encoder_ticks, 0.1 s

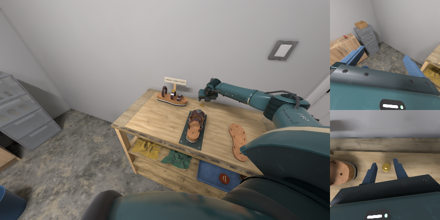R joints 63 65 -72 67 -121 53 44, 579 -575 869, 47 -30 -83, -54 -84 0, 46. L joints 60 122 -37 137 69 -38 -149, 400 417 1234, 95 11 -29, -1 -92 -39, 110. Torso joints 387. Base. Head -26 40. Camera 106 -37 1325, 69 -33 -64, -43 -90 0
2764,2782,1229,2812,671,2649,2552,46,2732,3442,1628,3607,2830,1621,350,110,387,0,0,2048,1757,2502

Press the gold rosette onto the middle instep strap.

2763,2782,1228,2814,668,2648,2554,46,2732,3441,1628,3607,2830,1621,351,110,387,0,0,2048,1757,2502
